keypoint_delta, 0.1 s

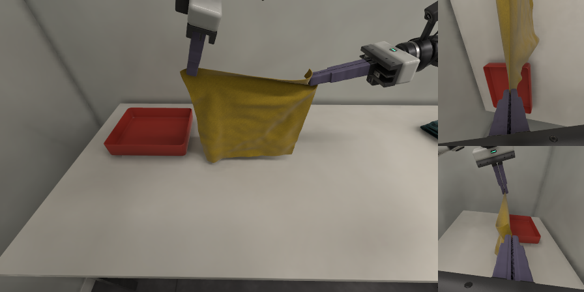R 238 187 425, -94 31 12, 13 0 99, 2. L -63 160 420, -28 89 36, 0 37 -93, 2. Base. Head 0 45. Camera 1304, 0 71 71, 100 0 0

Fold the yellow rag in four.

R500500500500500495501500504 L500500500499498504499501495 B500500500 E500500
